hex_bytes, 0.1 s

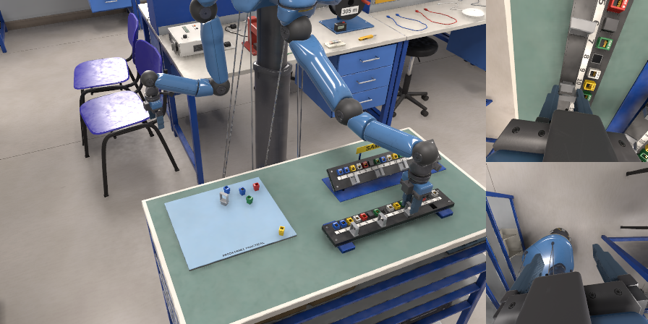R -438 1155 1779, 0 100 0, -52 0 86, 94. L 538 1071 1092, 0 100 0, -38 0 93, 31. Base. Camera 1148, -2 62 78, 100 3 0

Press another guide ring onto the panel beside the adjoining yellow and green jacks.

8008008008008008000007FC804814800800800FFF800800800
